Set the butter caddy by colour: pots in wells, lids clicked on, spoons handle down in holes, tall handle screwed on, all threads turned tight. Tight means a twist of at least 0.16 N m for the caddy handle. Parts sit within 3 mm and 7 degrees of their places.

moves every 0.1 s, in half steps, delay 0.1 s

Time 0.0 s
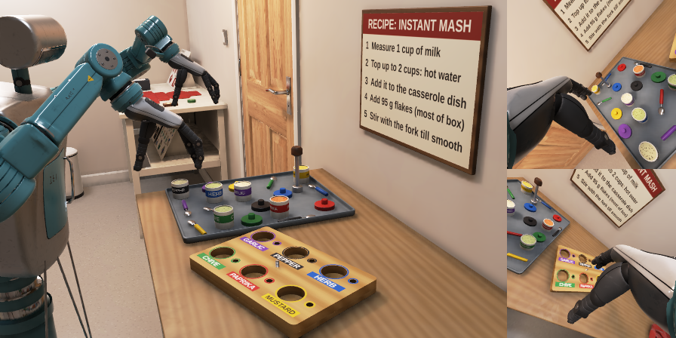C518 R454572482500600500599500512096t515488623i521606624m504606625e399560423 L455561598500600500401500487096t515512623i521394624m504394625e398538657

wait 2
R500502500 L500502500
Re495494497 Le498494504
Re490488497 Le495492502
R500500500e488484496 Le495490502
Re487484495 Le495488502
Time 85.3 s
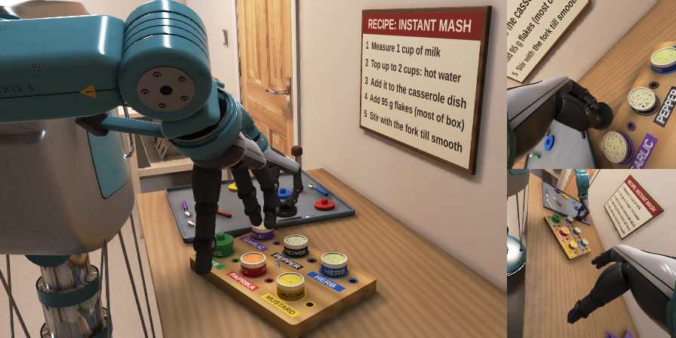C518 R493558368500600500548500588096t515488623i521606624m504606625e414511342 L514606502500600501404500470009t515466624i524442626m506442625e467551561

L519518422t503480493i498512496m500508496
L512524454m500509496
L503520481
Lt502483494i497510496m500507497
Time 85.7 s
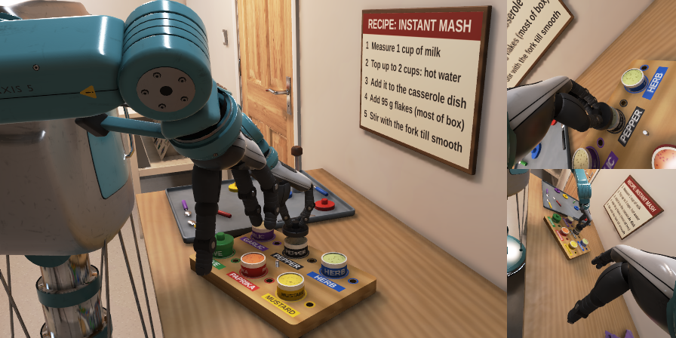C518 R493558367500600500548500588096t515488623i521606624m504606625e414511342 L517610487500600501405500470009t515466624i525442626m506442625e469553548

L500502500t501487496i498508497m500506498
hold
hold
Lm499505497
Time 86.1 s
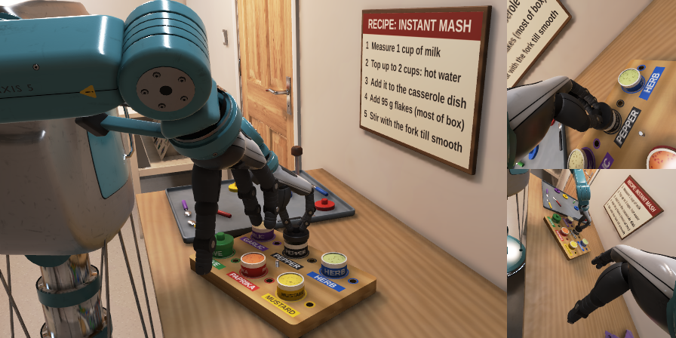C518 R493558368500600500548500588096t515488623i521606624m504606625e414511342 L517610487500600501404500470009t515466624i525442626m507442626e469554548

Lt502487496
hold
hold
L497502501498500499500t502486496
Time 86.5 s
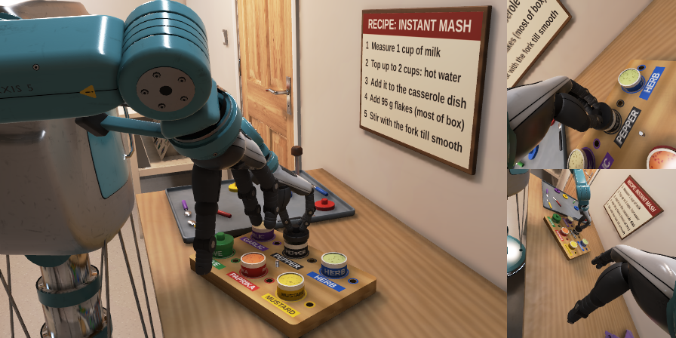C518 R493558368500600500548500588096t515488623i521606624m504606625e414511342 L517610487500600500404500471009t515466624i525442626m506442625e469554549

L496504500499500497500i498509497m500505498
L496508500
L498510499
L500514500
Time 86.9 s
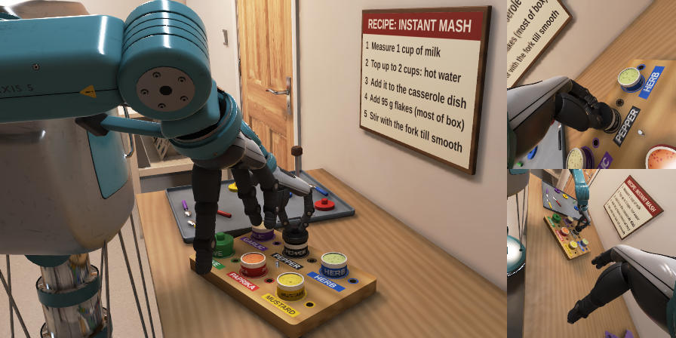C518 R493558368500600500548500588096t515488623i521606624m504606625e414511342 L516611487501600500404501470009t515466624i525442626m506442625e468555549

L500516500
L500516500
L500518500
L500516500t502488496i497508497
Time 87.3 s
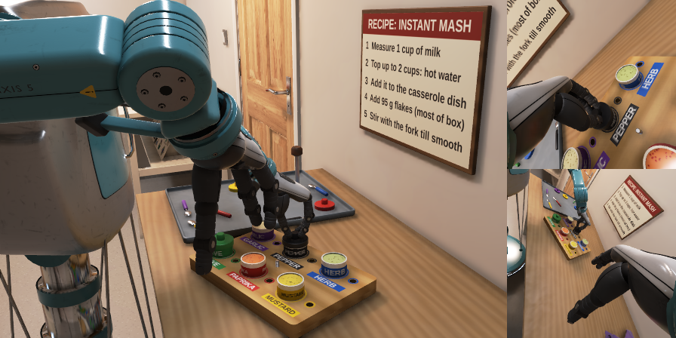C518 R493558368500600500548500588096t515488623i521606624m504606625e414511342 L516614487502600500404501471009t515466624i525442626m506442625e468556548

L499520502500500500500t502486496i497509497
L499520502t503484495m500506498
L499518502t503481493i498511496m500508496
L499512502t503480493
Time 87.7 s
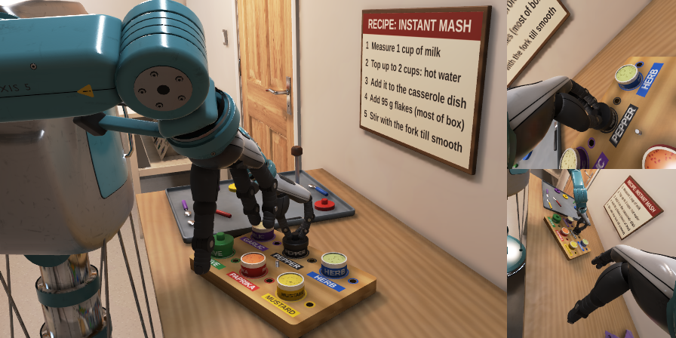C518 R492558368500600500548500588096t515488623i521606624m504606625e414511342 L517614487502600499404502471009t514466624i524442626m506442625e467556548

L499504502
L499496502
L500490500
L500490500t502484495i497509497m500507497
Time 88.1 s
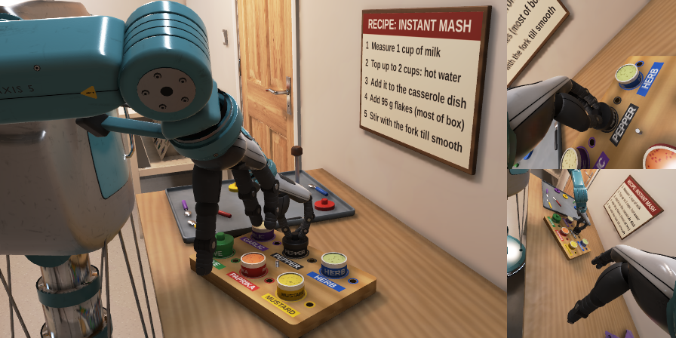C518 R493559368500600500548500588096t515488623i521606624m504606625e414511342 L516614487501600500404501471009t515466624i525442626m506442625e468556549

Lt502487496i498508497m500505498
hold
hold
Lt501487496
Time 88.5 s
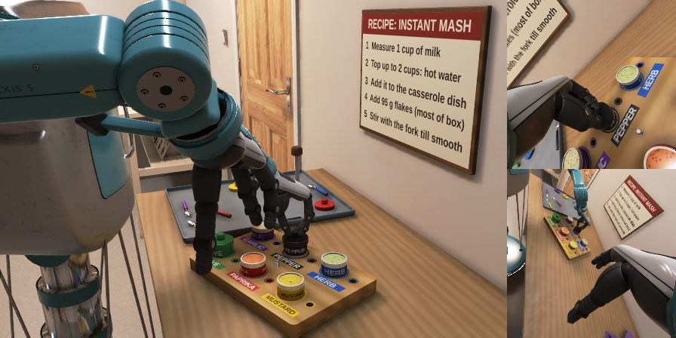C518 R493558368500600500548500588096t515488623i521606624m504606625e414511342 L516613487501600500404501471009t515466624i525442626m506442625e468556549

hold
hold
L500504500
L500508500t501490497i498506498m500504498
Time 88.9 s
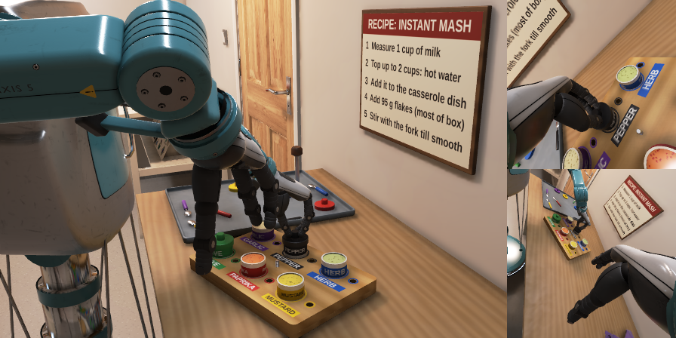C518 R493558368500600500548500588096t515488623i521606624m504606625e414511342 L516613487502600500404501471009t515466624i525442626m506442625e468556549

Lt500497499i499502499m500501499
Lt500501500i500499500m500499500
Lt500501500i500499500m500499500
Lt500502500i500498500m500498500
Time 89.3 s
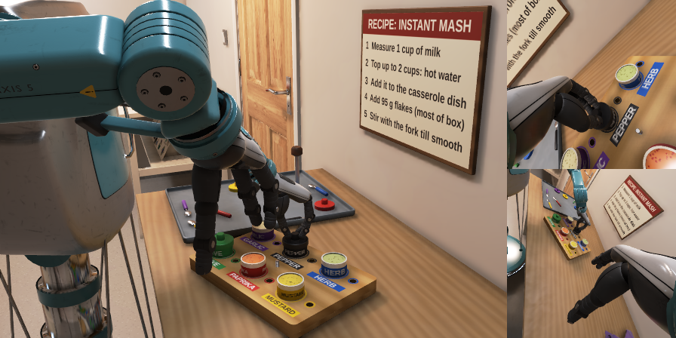C518 R493558368500600500548500588096t515488623i521606624m504606625e414511342 L516614487502600500404501471013t514468624i525440626m506440625e467556549

Lt500502500i500498500m500498500
Lt500505500i500493500m500494500
Lt501506500i500492500m500492500
Li499494500m500494500
hold
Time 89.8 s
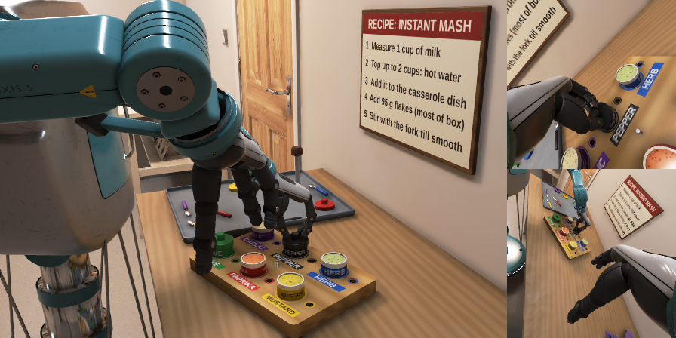C518 R493558368500600500548500588096t515488623i521606624m504606625e414511342 L516614487502600500404501471025t515473624i525433626m506433625e467556549

hold
Li500500499
L501496503
L504474513e508482515
L510454530
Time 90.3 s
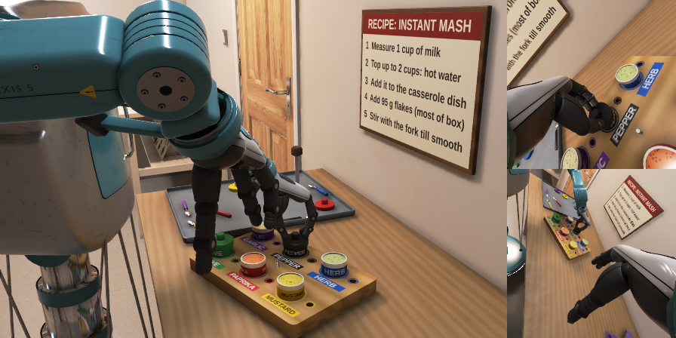C518 R493558367500600500548500588096t515488623i521606624m504606625e414511342 L517613487501600500404501471028t515475624i524432625m506432625e468555550

L521460564
L531480599
L538492616e483474588
L537498617499500502500e478472583
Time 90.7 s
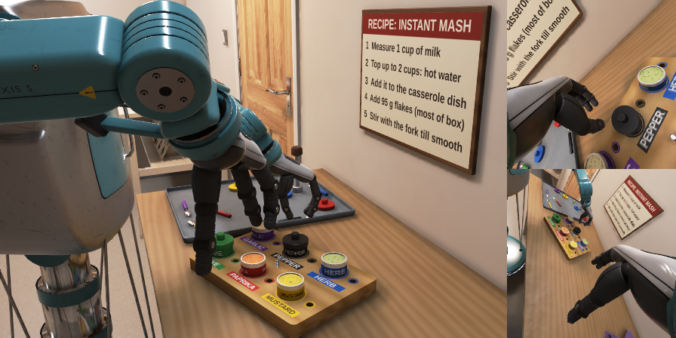C518 R493559368500600500548500588096t515488623i521606624m504606625e414511342 L523606506502600500404501471028t515475624i524432625m506432625e467549565

L537502617e473476576
L537504617e471478566
L537506617e471478557
L537510617
